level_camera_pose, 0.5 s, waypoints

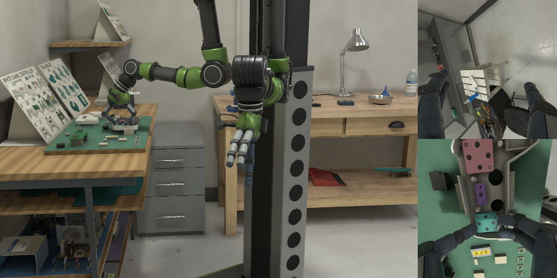R -364 421 1817, 0 100 0, 100 0 6, 31, tips 0 -24 129, 12 24 131, -12 24 131. L 73 343 996, -17 81 -56, 25 59 77, 126, tips 0 75 145, 12 -74 147, -12 -74 147. Base. Camera 474, 0 26 97, 100 1 0
R409605704500600500600500506031t500500500i500500500m500500500 L518586499483581444525559577126t500500500i500500500m500500500 B500500500

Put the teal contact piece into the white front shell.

R409600704500600500600500506033t500498501i500501500 L518586499483581444526559577126
